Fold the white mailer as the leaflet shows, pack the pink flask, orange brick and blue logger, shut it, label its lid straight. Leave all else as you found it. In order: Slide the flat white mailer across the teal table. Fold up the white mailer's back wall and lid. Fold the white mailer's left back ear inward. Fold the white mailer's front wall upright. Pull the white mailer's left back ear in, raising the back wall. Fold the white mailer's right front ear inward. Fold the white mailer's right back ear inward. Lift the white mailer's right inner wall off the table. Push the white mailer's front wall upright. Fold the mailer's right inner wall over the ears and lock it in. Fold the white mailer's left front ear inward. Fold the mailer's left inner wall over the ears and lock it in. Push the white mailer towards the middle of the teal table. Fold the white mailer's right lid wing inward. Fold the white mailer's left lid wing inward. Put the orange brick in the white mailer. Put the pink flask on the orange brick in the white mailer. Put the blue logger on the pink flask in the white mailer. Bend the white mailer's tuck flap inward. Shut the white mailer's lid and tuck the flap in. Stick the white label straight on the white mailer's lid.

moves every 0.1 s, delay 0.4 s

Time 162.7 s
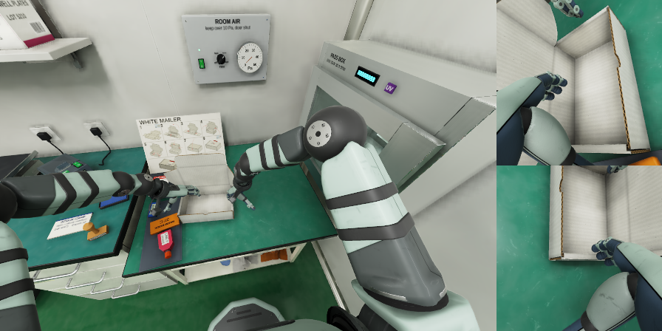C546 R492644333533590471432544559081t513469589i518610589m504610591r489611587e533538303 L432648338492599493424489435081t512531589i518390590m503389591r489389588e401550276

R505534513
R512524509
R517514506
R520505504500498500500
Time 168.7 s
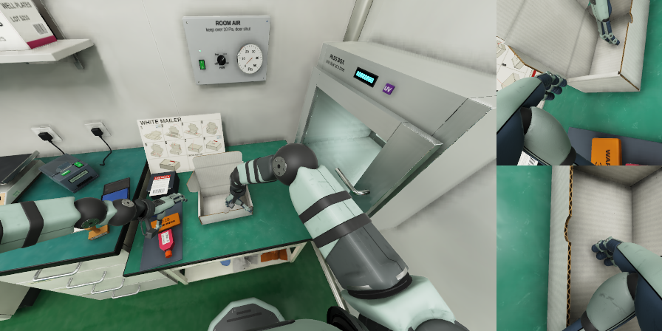C546 R491666342542587472428550548081t513469589i518610589m504610591r489611588e524560309 L428643324500600500454500411081t512531589i518390589m503389591r489389588e387547259

hold
L501500501
hold
R505507496496501495500t500503503i500497503m499497504r500496503 L501501501499498500500t500497503i500503503m500504503r500505503
R504504495t500507506i500493506m500493506r500492506 L500502501500496500500t500494506i500507506m500508506r500508506
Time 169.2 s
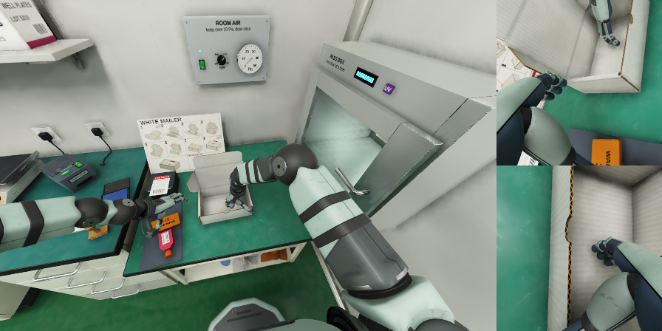C546 R491666342542586472428550548081t513469589i518610589m503611590r489611588e524560309 L428643324500600500454500411081t512531589i518390589m503389591r489389588e388547260

R503498495496503495500t500510508i500490508m500489509r500490508 L498504503500492500500t500490508i500510508m500511508r500511508
R501490494497504496500t500510507i500489508m500488509r500489508 L497506503500487500500t500490507i500511508m500511508r500511508
R501481493498504497500t500507505i500488508m500487509r500489507 L497507503500484500500t500493505i500511508m500511507r500512508
R502472492500504500500t500505503i500488507m500489506r500488506 L497508503500483500500t500496503i500511507m500511506r500512506
R508468491502502503500t500503502i500489506m500489506r500488504 L496508504500482500500t500496502i500512506m500512504r500512504
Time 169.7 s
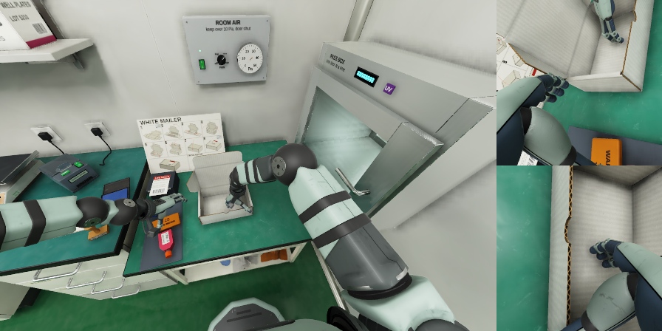C546 R491665342543586471429551548081t513473593i518606593m503611592r489606592e524560309 L428644324500600500458500409081t512527593i518394593m504394595r489394592e388547259

R518466490504500505500t500504503i500489504m500489504r500488502 L495509504501481501500t500495502i500508503m500505502r500505502
R526468490506499508500t500506503i500489502m500489502r500490501 L495509505501481501500t500493504i500506502m500504501r500503501
R533474490507500510500t500508503i500491500m500489500r500491500e547470496 L496509505500482500500t500493504m500503501r500502500
R539483493509503512500t500509503i500491500m500489500r500490500e553478496 L496509505500481500500t500496502m500503500
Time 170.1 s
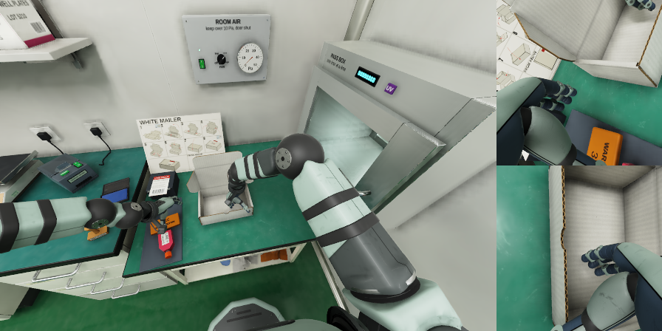C546 R491656338542585468432553552081t513482599i518592603m503595603r489592601e525553306 L426647325500600499480500402081t512518599i517407603m504408604r490409601e390548262

R543492497510505512500t500510502i500491500m500489500r500489500e554488497 L496509504500481500500t500495502
R542498500509506511500t500509501i500494500m500488500r500495500 L495510505500482500500t500495501
R535501502506505509500t500510501i500496500m500495500r500495500 L494511505500484500500t500493502i500499500m500501500
R525502502504504506500t500510500i500496500m500495500r500497500 L491514507500487500500t500499500i500497499
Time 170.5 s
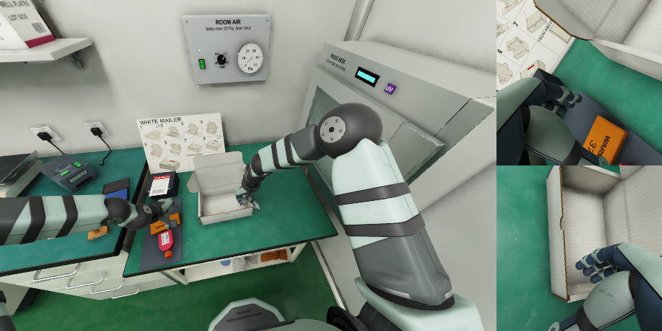C546 R502644335530592477427538556078t513489603i517579605m503581605r489579602e540537304 L424652328500600500509500400081t512511603i517417606m504414606r490414602e394549268

R513501501t500511500i500496500m500498500r500497500 L487518507500491500500i500498499
R505500500501501500500t500501500i500499500 L488516505500495500500t500501500
R500499499501500500500t500507500i500494499m500497499 L493507502i500498499
Rt500501500i500499500m500499500 L498501500
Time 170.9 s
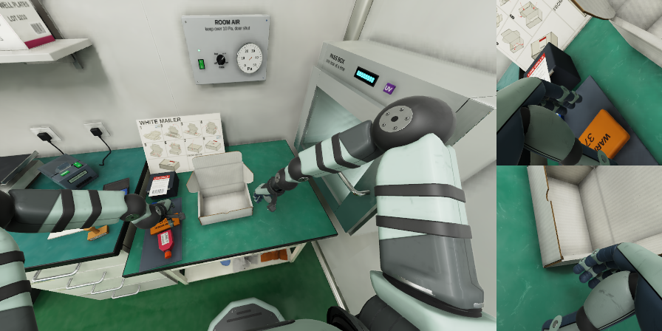C546 R517644335514598486427520565058t513500605i517571605m503570605r489571602e561534302 L420656330500600500533500406076t512505605i517417606m504415605r490415602e398552275

Rt500503500 Lm500499500
Rt500503499i500499500 Li501496499
Rt500510499i500495500m500498500
Rt500501500i500501500m500501500
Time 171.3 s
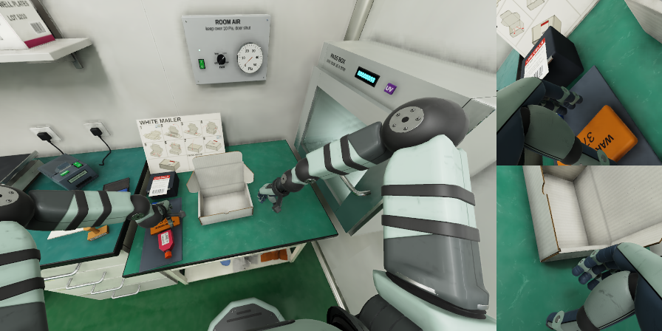C546 R520644336513598488428518567046t513508605i517566605m503567605r489569602e566534301 L417661332500600500539500408076t512506605i517418606m504416605r490415602e400556278

Rt500499500m500501500 L500499498i500499499
hold
hold
hold
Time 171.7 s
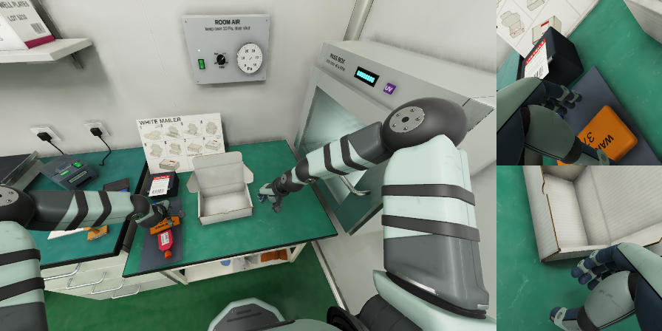C546 R520644336513598488428518567039t513514604i517564605m503566605r489569602e565534301 L417661333500600500539500408078t512506605i518416606m504415605r490415602e400556278

L500502499t500499500i500496499m500502500r500502500
L500505499t500496500i500499499m500505500r500505500
L500510499500499500500r500505500e501511504
L500513499t500496500m500505500r500505500e502512505
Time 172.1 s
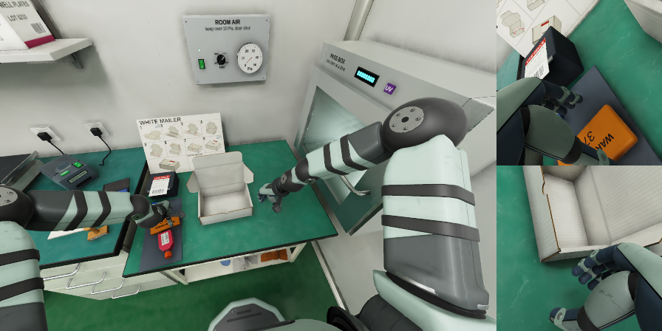C546 R520644336513598488428518567044t513511604i517568605m503568605r489569602e565534302 L417661332500600500539500408076t512506605i518418606m504415605r490415602e400556278

L500514498500499501500t500497500i500503500m500505500r500505500e502513505
L500512498501499501500t500497500i500504500m500505500r500505500
L501509498t500497500m500505500r500505500
L500505499500499500500t500497500i500503500m500505500r500505500
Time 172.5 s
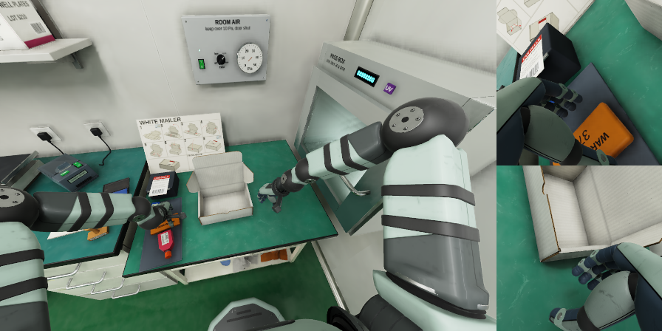C546 R520644336513598488428518567044t513511604i517568605m503568605r489569602e565534302 L417664332500600500540500408071t512502605i518418606m504419605r490419602e400558278

Lt500497500i500503500m500505500r500505500
Lt500497500i500503500m500505500r500505500
Lt500502500i500503500m500502500r500505500
Li500503500m500499500r500499500
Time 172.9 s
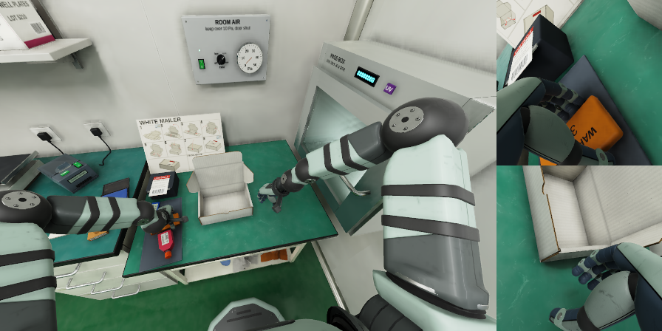C546 R520644336513598488428518567044t513511604i517568605m503568605r489569602e565534301 L417669332499600500541500409062t513498605i518422606m504425605r490425602e400563280

Li500503500r500499500
Lt500501500i500503500
Lt500501500i500503500
L501497499i500503500
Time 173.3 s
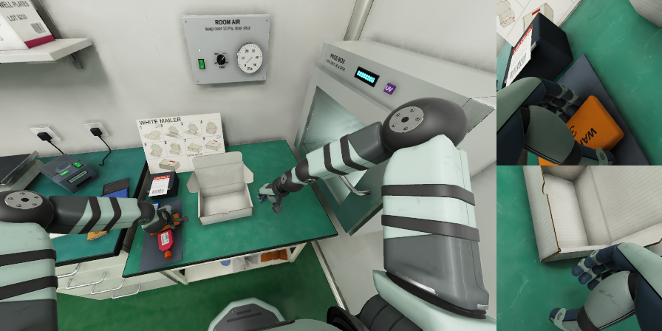C546 R520644336513598488428518567044t513511604i517568605m503568605r489569602e565534301 L416670332499600500542500409059t513499605i518425606m504429605r490430602e401563280

L501492499t500501500i500504500
L502486498t500501500
L504476496i500504500
L506470495t500501500i500505500
L505479496i500505500
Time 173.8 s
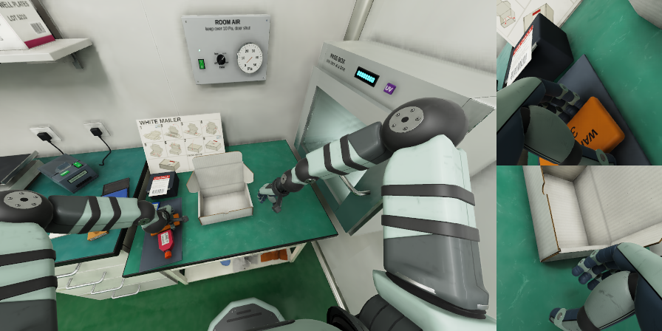C546 R520644336513598488428518567044t513511604i517568605m503568605r489569602e565534301 L417669332499600500542500409059t513500605i517430606m504427605r490429602e401563280

L502492498t500501500i500506500
Li500506500
Lt500501500i500507500
Li500507500
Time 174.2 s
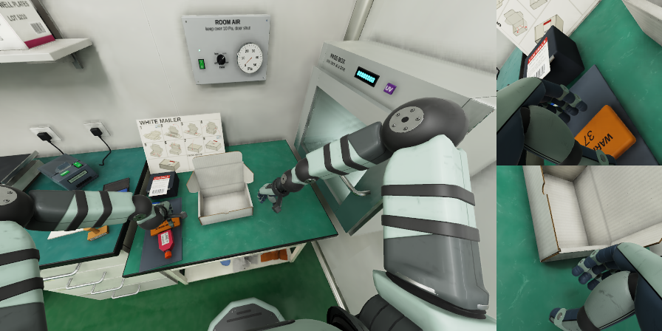C546 R520644336513598488428518567044t513511604i517568605m503568605r489569602e565534302 L418659331499600500542500409058t512501605i517435606m504427605r490429602e400556278

Li500507500
Lt500501500i500507500
Li500507500
Li500507500
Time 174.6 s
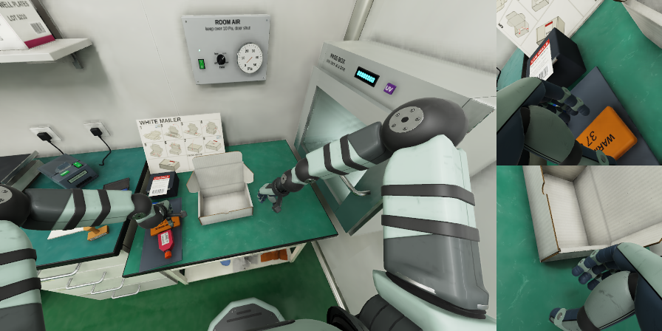C546 R520644336513598488428518567044t513511604i517568605m503568605r489569602e565534301 L418659331499600500542500409055t512503605i517442606m504427605r490429602e400555277

Li500507499
Li500506499
Lt501492501i500505498m500503500r500501500
Lt501500500i500501500m500501500
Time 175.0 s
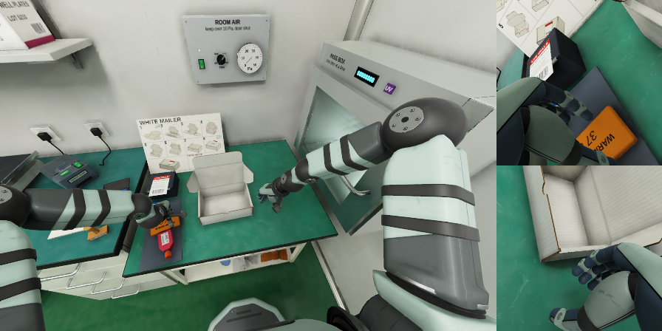C546 R520644336513598488428518567044t513511604i517568605m503568605r489569602e565534302 L418659331499600500542500409052t512504605i517450606m504427605r490429602e400555278

Lt500497500i500501501m500504500r500504500
Lt500499499i500501501m500505500r500505500
Lr500505500
Lt500497500m500505500r500505500
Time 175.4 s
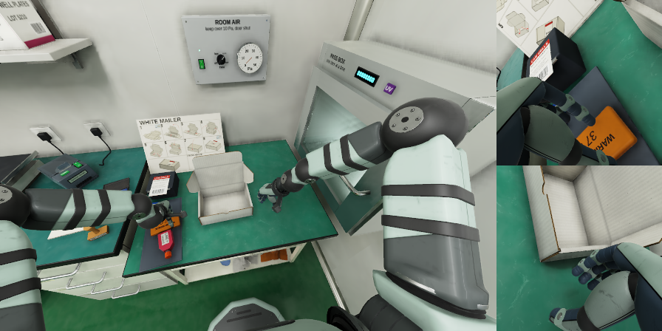C546 R520644336513598488428518567044t513511604i517568605m503568605r489569602e565534302 L418659331499600500542500409045t513501605i517458605m504429605r490429602e400555278

Lt500495500m500505500r500505500
Lt500494500m500505500r500505500
Lm500505500r500505500
Lt500494500m500505500r500505500
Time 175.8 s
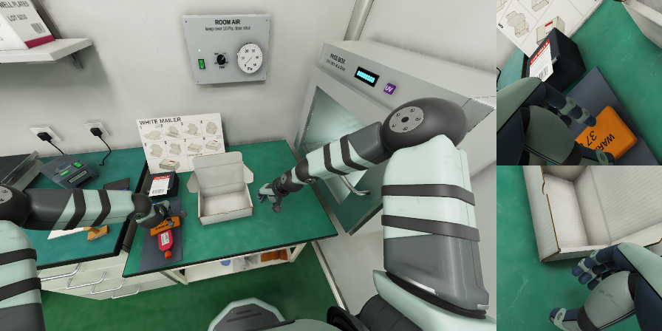C546 R520644336513598488428518567044t513511604i517568605m503568605r489569602e565534302 L418659331499600500542500409040t513499604i517459605m504433605r490434602e400555278

Lt500494500m500505500r500505500
Lt500493500m500505500r500505500
Lt500493500m500505500r500505500
Lt500493500m500505500r500505500
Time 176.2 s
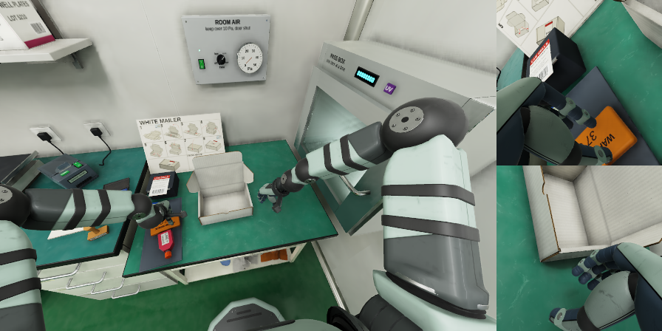C546 R520644336513598488428518567044t513511604i517568605m503568605r489569602e565534302 L418659331499600500542500409031t513493605i517460605m504439605r490440602e400555278

Lt500493500m500505500r500505500
Lt500493500m500505500r500505500
Lt500493500m500505500r500505500
Lt500493500m500505500r500505500
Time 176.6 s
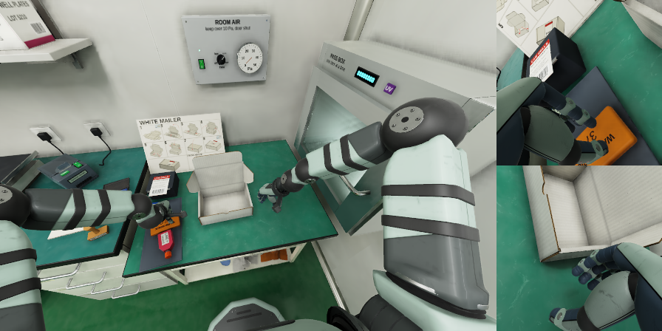C546 R520644336513598488428518567044t513511604i517568605m503568605r489569602e565534302 L418659331499600500542500409020t513486605i517460605m504445605r490446602e400555278

Lt500493500m500505500r500505500
Lt500494500m500506500r500505500
Lt499495500i500498501
Lt499502501i501490503m499499501r500501500
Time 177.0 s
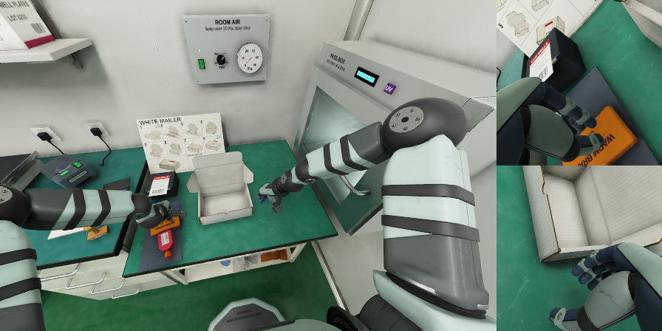C546 R520644336513598488428518567044t513511604i517568605m503568605r489569602e565534302 L418659331499600500542500409010t513478605i517460605m504451606r490452602e400555278

Lt499516502i501477504m499489502r499492502
Lt500531501i501461501m499472503r498477504
Lt500534498i500463498m500463501r499466502
Lt501525497i499475496m501466498r500466499
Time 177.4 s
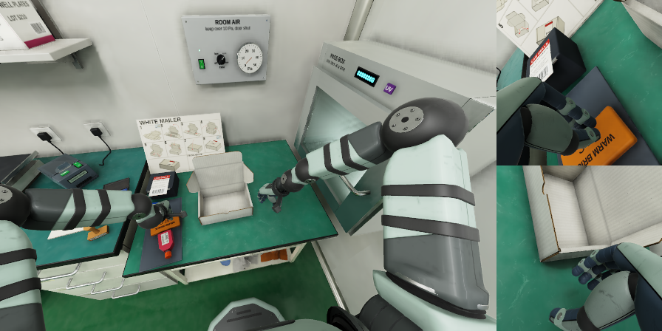C546 R520644336513598488428518567044t513511604i517568605m503568605r489569602e565534302 L418659331499600500542500409000t513471605i517459605m504457606r490457602e400555278

Lt500514497i499487497r502477497
Lm500490497
Lm500495498r501492498
L500500499500500499500t500497501i500502501m500500499r500498499
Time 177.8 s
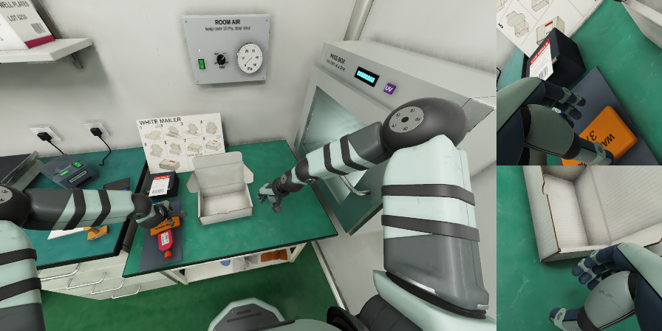C546 R520644336513598488428518567044t513511604i517568605m503568605r489569602e565534302 L418659331499600500542500409066t512501606i518420607m503427609r488431606e400555278

L500505499501500498500t500495501i500505500m500504499r500502499
L498512500502500496500t500492501m500505500r500503499
L497518501503500495500i500504500m500506501r500504499
L497520500503500495500t500495500i500505500m500506500r500504500
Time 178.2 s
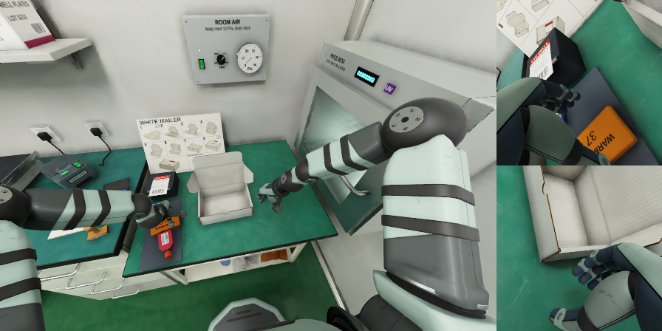C546 R520644336513598488428518567044t513511604i517568605m503568605r489569602e565534302 L418659331500600500542500409081t512510603i518413605m503411605r490413603e400555278

L499517500t500496500i500506500m500505500r500505500
L499512500t500495500m500504500r500506500
L501506500t500495500i500505500m500505500r500505500
L501503499500500499500t500495500i500505500m500505500r500505500
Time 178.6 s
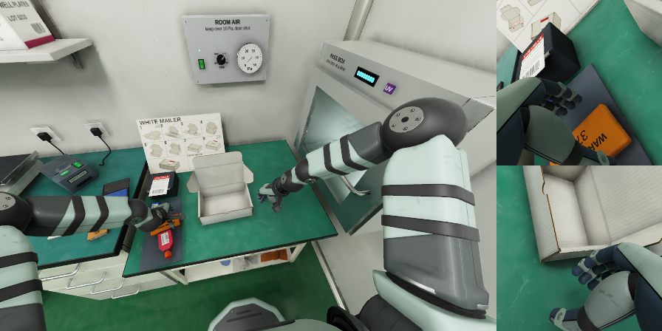C546 R520644336513598488428518567044t513511604i517568605m503568605r489569602e565534302 L418665331505600503542500409072t513502605i517419605m503417605r490417602e398559277

Lt500495500i500505500m500505500r500505500
Lt500495500i500505500m500505500r500505500
Lt500501500i501500500m500505500r500505500
Lt500501500m500502500r500505500
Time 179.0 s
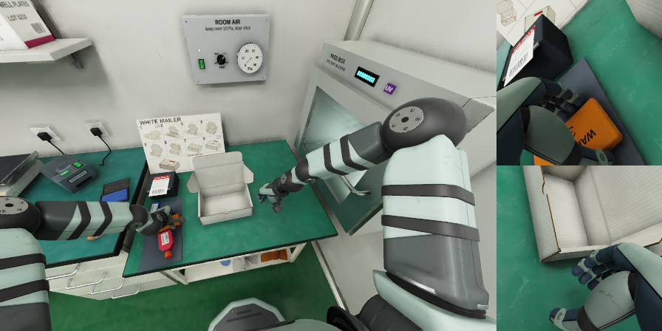C546 R520644336513598488428518567044t513511604i517568605m503568605r489569602e565534301 L417669332507600503542500409060t513497604i517425605m504423605r490423602e397563277

Lt500491500i500504500r500501500
Lt501481499i499509500m500502500r500501500
Lt501476498i499512499m500505499r500503500
L500499499t501479498m500506499
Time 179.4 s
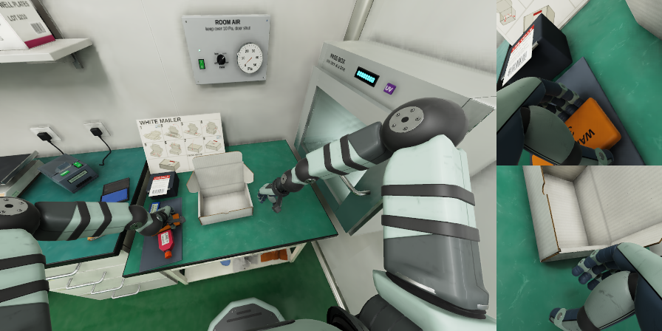C546 R520644336513598488428518567044t513511604i517568605m503568605r489569602e565534302 L418670331508600503542500409057t513497604i518427605m504428605r490428602e397563277

Lt500479498i500514499m500508499
Li500513499m500507499r500504500
hold
L500498499
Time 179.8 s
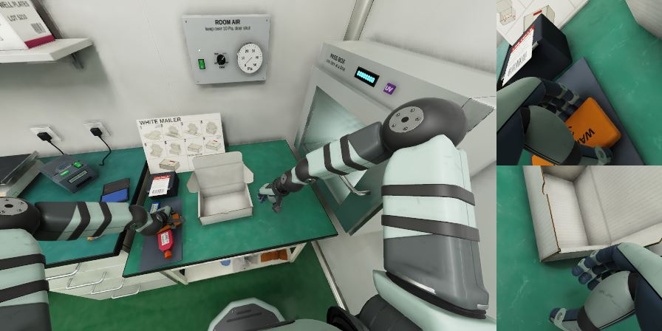C546 R520644336513598488428518567044t513511604i517568605m503568605r489569602e565534302 L418670331508600503542500409054t513494605i518428605m503428605r490428602e397563277

hold
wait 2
L501498499
L501496499
L501491498
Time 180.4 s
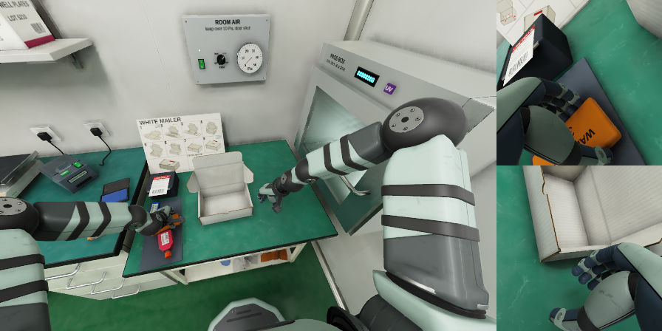C546 R520644336513598488428518567044t513511604i517568605m503568605r489569602e565534302 L417669331508600503542500409053t513495605i518429605m503429605r489429602e397563277

L502485497
L504476496
L506471495e498484493
L505479496
L502492498
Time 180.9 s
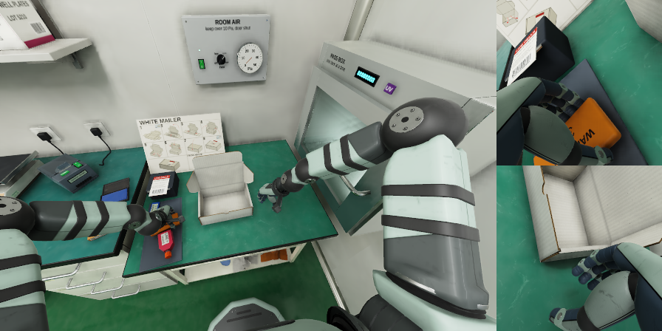C546 R520644336513598488428518567044t513511604i517568605m503568605r489569602e565534301 L418667331508600503542500409053t513495605i518429605m503429605r489429602e396562276

Lt499478497
hold
hold
hold
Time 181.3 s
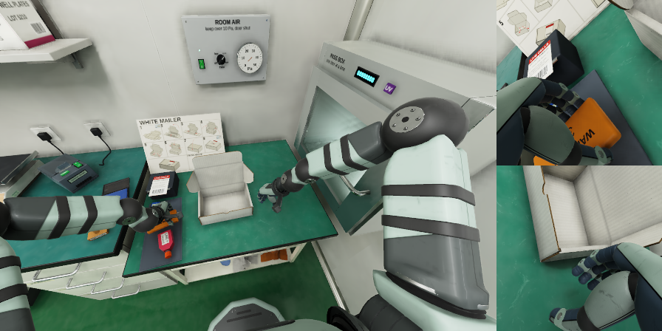C546 R520644336513598488428518567044t513511604i517568605m503568605r489569602e565534302 L419658330508600504542500409053t513495605i518429605m503429605r489429602e395556273

L502495498500503501500
L504490497500506501500
L509483496500510500500
L514479496500512500500
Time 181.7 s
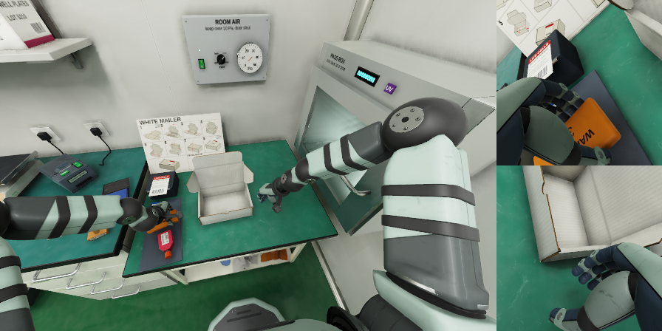C546 R520644336513598488428518567044t513511604i517568605m503568605r489569602e565534301 L419658330508600503542500409053t512494604i518429605m503428605r489429602e395555273

L523481499500511500500
L533486503500508500500
L542492507
L548496510500501500500
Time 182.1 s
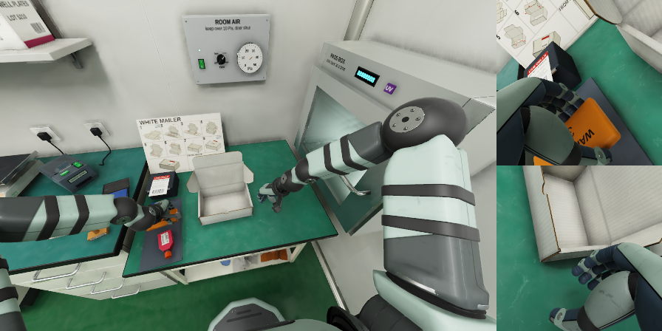C546 R520644336513598488428518567044t513511604i517568605m503568605r489569602e565534301 L422653329508600503531500405053t512494604i518429605m503428605r489429602e394553271

L550497514
L547498516e540504527
L544499520e539508524
L543501524e540511522
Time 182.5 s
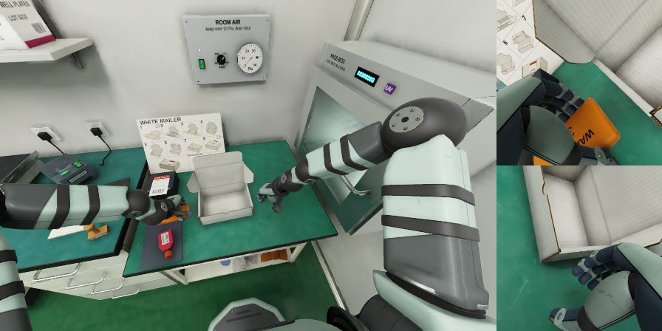C546 R520644336513598488428518567044t513511604i517568605m503568605r489569602e565534302 L437648331508600502522500402053t512494604i518429605m503428605r489429602e400548275

L542503526
L541504526
L538507524
L534513520
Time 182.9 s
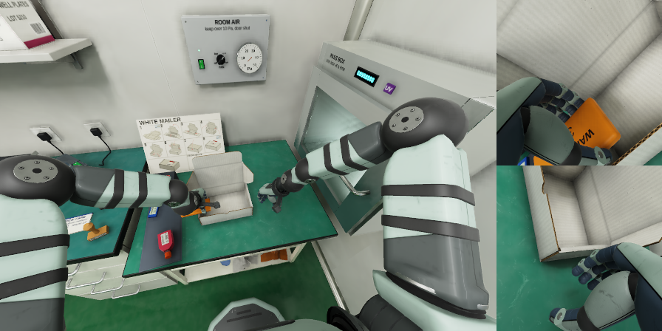C546 R520644336513598488428518567044t513511604i517568605m503568605r489569602e565534301 L456648340508600502522500402053t512494604i518429605m503428605r489429602e417549286

L524521513
L514528507
L504531502
L500530500
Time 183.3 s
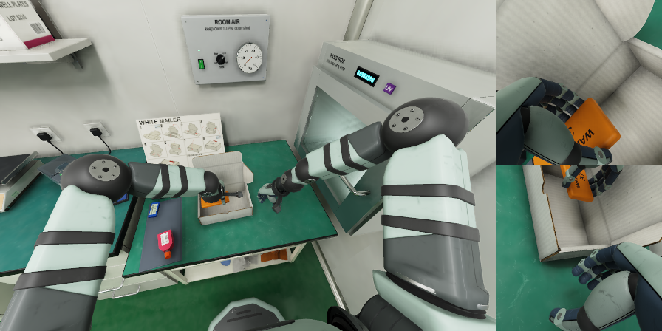C546 R519644336513598488428518567044t513511604i517568605m503568605r489569602e565534301 L473651351508600501522500402053t512494604i518429605m503428605r489429602e434555293

L499523499
L499517499
L499508499
hold
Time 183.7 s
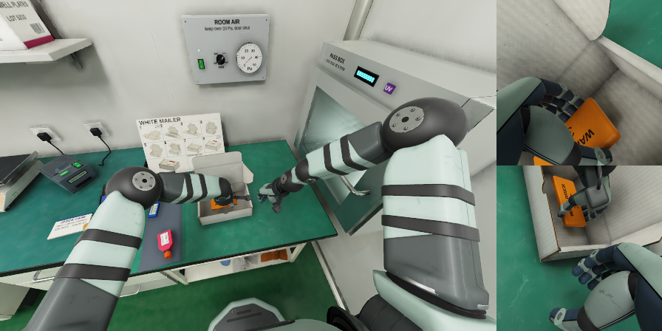C546 R519644336513598488428518567044t513511604i517568605m503568605r489569602e565534301 L479662354508600501522500402053t512494604i518429605m503428605r489429602e443565296

hold
hold
hold
hold
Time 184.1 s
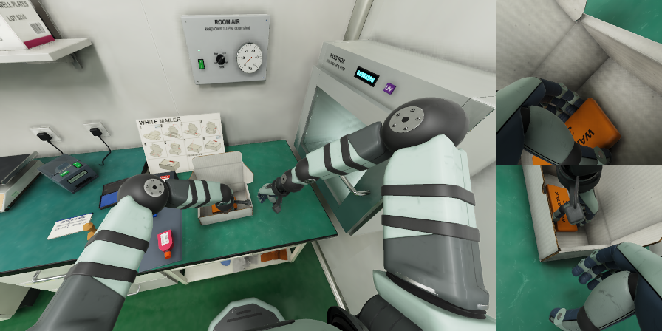C546 R519644336513598488428518567044t513511604i517568605m503568605r489569602e565534301 L479670354508600502522500402053t512494604i518429605m503428605r489429602e445571297

L499499499
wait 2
Lt500489500i500506500m500503500r500502500
Lt501500500i500501500m500501500r500501500
Lt500501500i500499500m500499500r500499500
hold
Lt499500500i500499500m500498500r500498500
Li500498500r500498500
Lt500504500i500494500m500495500r500494500
Lt500507500i500492500m500492500r500491500
Lt501508500i500491500m500490500r500490500
Li500494500
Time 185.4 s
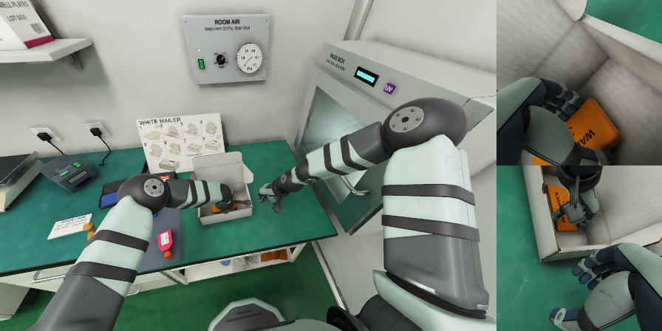C546 R519644336513598488428518567044t513511604i517568605m503568605r489569602e565534301 L479670354508600502522500402058t512497604i518427605m503427605r489427602e445571297

hold
hold
hold
hold
